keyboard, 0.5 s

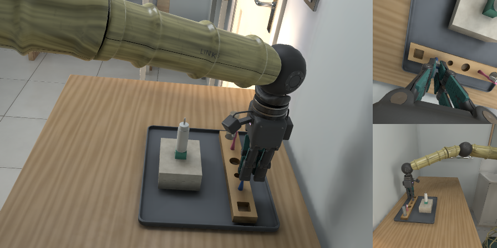R 187 505 579, 0 100 0, -2 0 100, 9. Base. Camera 582, 6 57 82, 99 -10 0

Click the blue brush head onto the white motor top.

> a11 r69 x9
